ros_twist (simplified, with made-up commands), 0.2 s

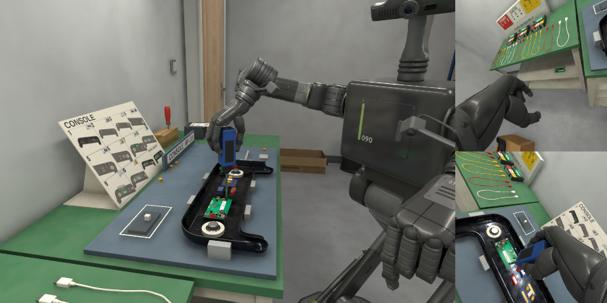R 462 -175 197, -2 0 -100, 100 -7 -2, 36, tips 14 20 124, 21 71 126, 4 72 125, -12 72 121, -28 68 109. L 423 311 167, -1 0 -100, -100 0 1, 24, tips 15 -20 125, 15 -74 126, 6 -44 74, -10 -40 66, -21 -39 59. Base. Camera 755 470 428, -39 -86 -32, -91 41 1

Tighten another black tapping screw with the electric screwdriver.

right_twist: {linear: {x: -0.003, y: 0.001, z: -0.023}, angular: {x: 0.00, y: 0.00, z: 0.00}}
right_gripper: {position: 0.021}
right_thumb: {thumb_x: 0.005, thumb_y: -0.004, thumb_z: 0.005}
right_index: {index_x: 0.000, index_y: 0.000, index_z: 0.000}
right_middle: {middle_x: 0.000, middle_y: 0.000, middle_z: 0.000}
right_ring: {ring_x: 0.000, ring_y: 0.000, ring_z: 0.000}
right_little: {little_x: 0.000, little_y: 0.000, little_z: 0.000}
left_twist: {linear: {x: 0.000, y: 0.000, z: 0.000}, angular: {x: 0.00, y: 0.00, z: 0.00}}
left_gripper: {position: 0.025}
left_thumb: {thumb_x: 0.000, thumb_y: 0.000, thumb_z: 0.000}
left_index: {index_x: 0.000, index_y: 0.000, index_z: 0.000}
left_middle: {middle_x: 0.000, middle_y: 0.000, middle_z: 0.000}
left_ring: {ring_x: 0.000, ring_y: 0.000, ring_z: 0.000}
left_little: {little_x: 0.000, little_y: 0.000, little_z: 0.000}
cmd_vel: {linear: {x: 0.000, y: 0.000}, angular: {z: 0.00}}
